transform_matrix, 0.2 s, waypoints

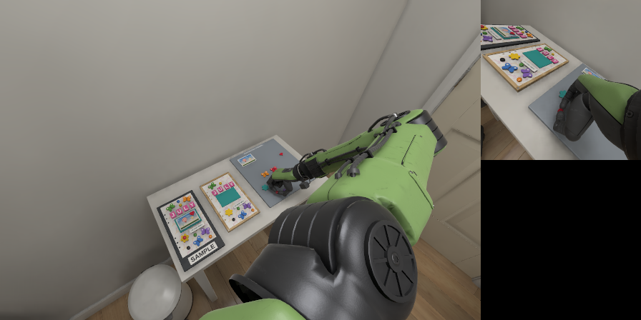R 268 -507 14, -5 19 -98, 100 2 -4, 1, tips 18 34 106, 19 56 108, 7 44 66, -10 42 59. Base. Head -51 48. Camera 99 -62 719, 42 -52 -75, -78 -63 0
matrix: -0.010 0.999 -0.047 0.268 0.981 0.019 0.193 -0.507 0.193 -0.044 -0.980 0.014; gripper: 0.001; thumb: 0.018 0.034 0.106; index: 0.019 0.056 0.108; middle: 0.007 0.044 0.066; ring: -0.010 0.042 0.059
base: 0.000 0.000 0.000
head: -0.893 0.841

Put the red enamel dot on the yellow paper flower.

matrix: 0.011 0.996 -0.084 0.312 0.996 -0.003 0.093 -0.458 0.092 -0.084 -0.992 0.034; gripper: 0.000; thumb: 0.018 0.037 0.105; index: 0.019 0.054 0.106; ring: -0.010 0.041 0.059
head: -0.891 0.841
